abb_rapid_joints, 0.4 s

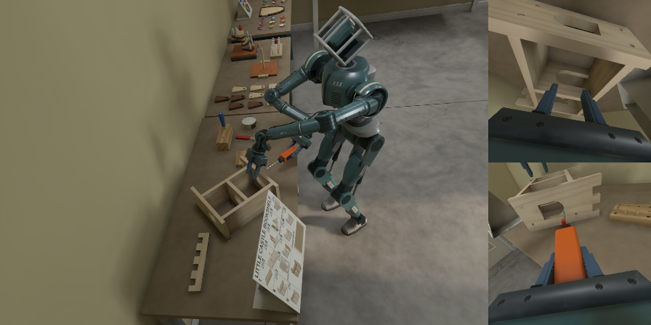R joints 69 12 -119 118 -6 -95 -68, 404 24 82, 88 19 -43, 21 -98 0, 42. L joints 103 15 -121 62 87 -57 -116, 685 146 186, 49 11 -87, -21 98 0, 45. Torso joints 413. Base. Camera 1013 1298 1386, -19 -71 -68, -90 40 -17
T_ROB_R: MoveAbsJ [69.4,11.8,-118.8,118.0,-6.0,-95.2,-68.4], vmax, fine, tool0;
T_ROB_R: g_MoveTo 41.9;
T_ROB_L: MoveAbsJ [102.8,15.3,-120.6,61.8,86.6,-56.5,-116.2], vmax, fine, tool0;
T_ROB_L: g_MoveTo 44.9;
Set_torso [413.4];
Set_base [0.0,0.0,0.0];

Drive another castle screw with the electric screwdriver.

T_ROB_R: MoveAbsJ [69.8,20.0,-123.8,124.1,-11.6,-94.8,-66.1], vmax, fine, tool0;
T_ROB_R: g_MoveTo 32.2;
T_ROB_L: MoveAbsJ [102.3,14.0,-120.1,60.9,86.5,-56.9,-115.7], vmax, fine, tool0;
